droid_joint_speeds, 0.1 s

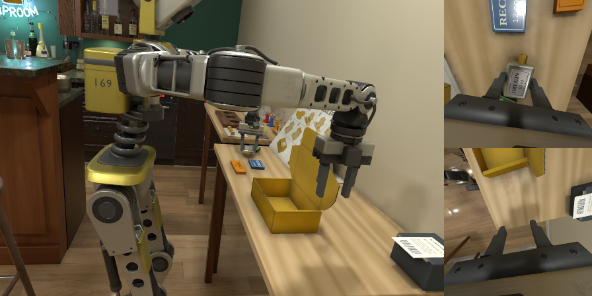R joints 99 53 -102 86 96 -85 -64, 499 -313 196, 0 0 -100, 99 11 0, 50. L joints 89 68 -120 87 92 -59 -81, 418 433 31, 0 0 -100, -99 16 0, 50. Torso joints 466. Base. Camera 200 -931 480, 7 95 -32, 99 -4 11

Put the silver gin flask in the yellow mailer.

[0.00, 0.00, 0.00, -0.01, 0.00, 0.00, -0.01, 0.55, 0.45, 0.10, 0.25, 0.55, -0.08, -0.70, 0.48, 0.64, -0.001, 0.000, 0.000, 0.00]
